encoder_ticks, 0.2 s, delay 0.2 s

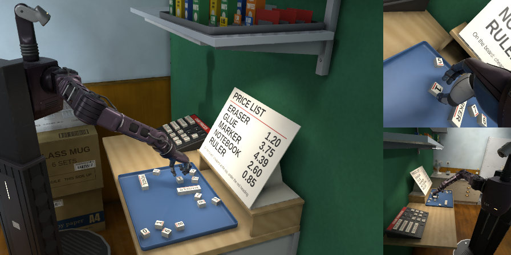R joints 88 122 -123 94 73 -20 21, 187 -611 49, 0 0 -100, 81 -59 0, 27, tips 13 20 104, 20 59 105, 5 59 105, -8 34 55, -18 33 50. Torso joints 697. Base. Camera -800 -1221 758, 80 45 -40, 49 -87 1
3055,3438,650,3119,2873,1821,2290,27,13,20,104,20,59,105,5,59,105,-8,34,55,-18,33,50,697,0,0,2048

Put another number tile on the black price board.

3059,3435,649,3121,2860,1816,2303,27,13,20,104,20,58,106,5,59,105,-8,34,55,-18,33,50,697,0,0,2048
